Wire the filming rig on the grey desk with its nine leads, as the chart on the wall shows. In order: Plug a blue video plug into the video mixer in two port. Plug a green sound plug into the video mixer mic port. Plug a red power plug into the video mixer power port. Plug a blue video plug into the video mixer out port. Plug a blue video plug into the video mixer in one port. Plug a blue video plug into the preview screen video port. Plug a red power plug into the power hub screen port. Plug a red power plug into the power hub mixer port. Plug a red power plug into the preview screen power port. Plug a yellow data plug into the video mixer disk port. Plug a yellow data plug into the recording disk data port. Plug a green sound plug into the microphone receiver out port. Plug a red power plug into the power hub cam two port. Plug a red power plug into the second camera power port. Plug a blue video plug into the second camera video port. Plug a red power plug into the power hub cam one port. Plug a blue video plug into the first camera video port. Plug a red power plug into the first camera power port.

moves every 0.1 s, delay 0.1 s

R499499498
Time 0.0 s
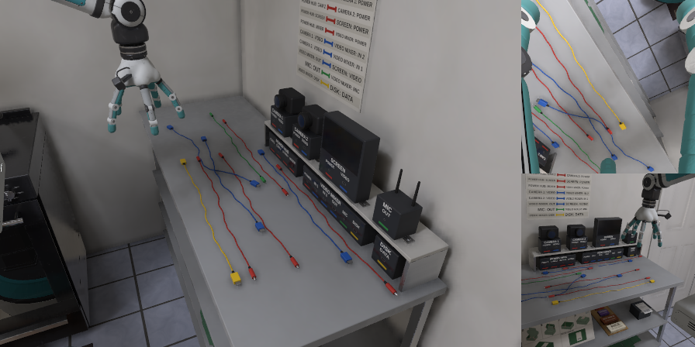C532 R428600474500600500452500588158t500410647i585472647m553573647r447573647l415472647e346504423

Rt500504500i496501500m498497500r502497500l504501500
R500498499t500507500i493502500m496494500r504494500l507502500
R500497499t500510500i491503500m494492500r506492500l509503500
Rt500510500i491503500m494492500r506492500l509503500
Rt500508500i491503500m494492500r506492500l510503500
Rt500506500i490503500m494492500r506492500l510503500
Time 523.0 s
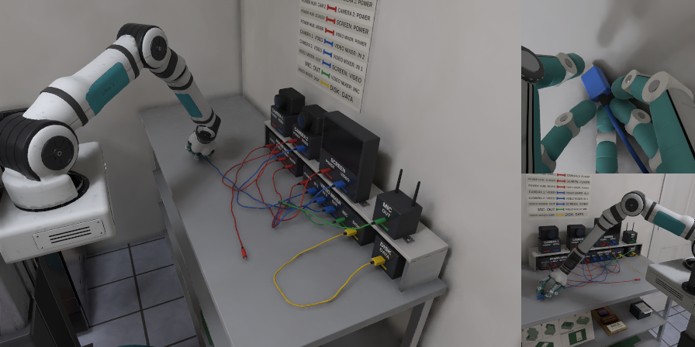C532 R440688584473576559531565431027t500455647i516495647m506507647r493507648l483495647e429561489

Ri489503497l511503497
hold
Ri490503496l510503496
Ri487504493l514504493
Rl514504492
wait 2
R499498499i486503492
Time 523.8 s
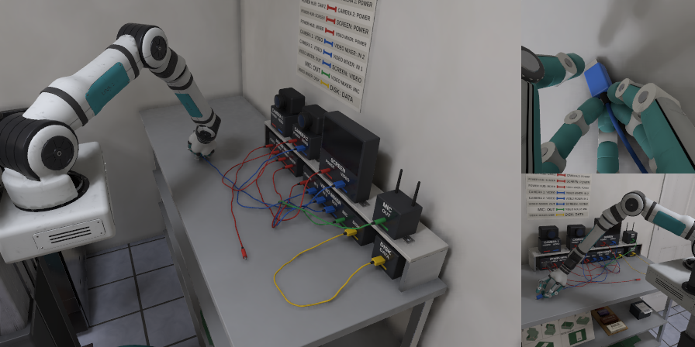C532 R440688584472576559531565431028t500456647i512497649m506509648r494508648l488497648e429561489

R499496498501501500500
R500492497501502500500
R500488497501503500500
R501482496501506500500
R501477493501509500500
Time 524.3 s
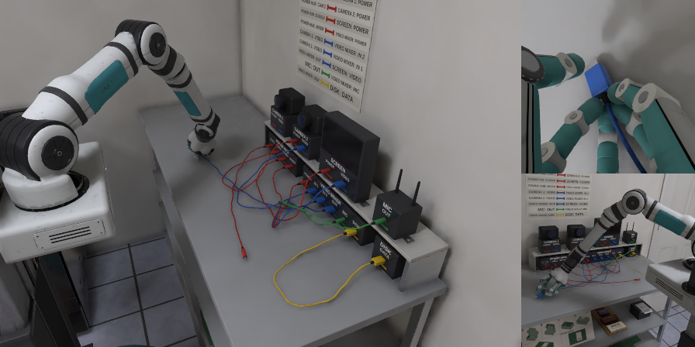C532 R440685584474575561529566431028t500456647i512497648m506509648r493509648l488497648e428558488

R502472489501512500500
R502473488500514500500
R501484492500509500500
R500495496
hold
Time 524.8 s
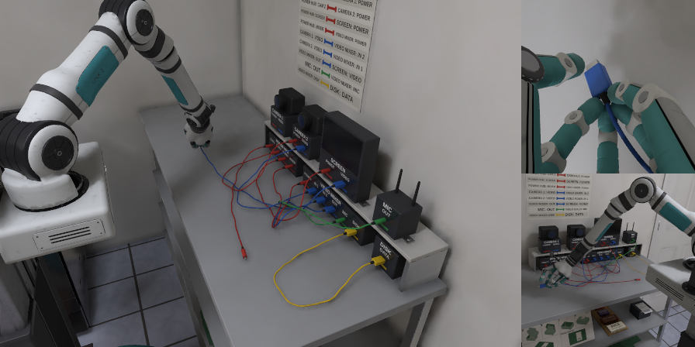C532 R441673580487574566515567427028t500456647i512497648m506509648r493509648l488497648e424545483

hold
R505492493497507500500
R512485486494513500500
R515482484494515499500
R516484485494516499500
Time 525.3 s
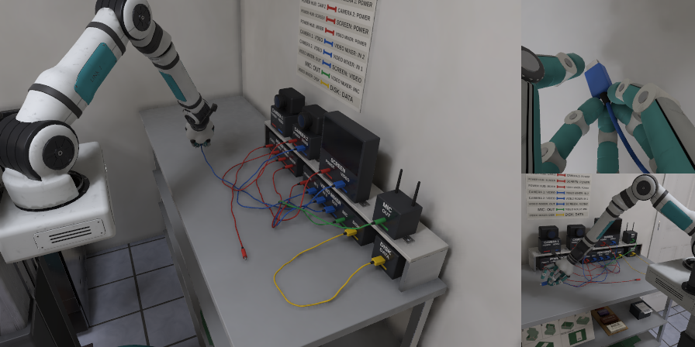C532 R445671577493577563507564423028t500455647i512497648m506509648r493509648l488497648e423541481

R516485486495516499500
R516486487496516498500
R516487487497516498500
R517487488498517497500
R518488488499517497500
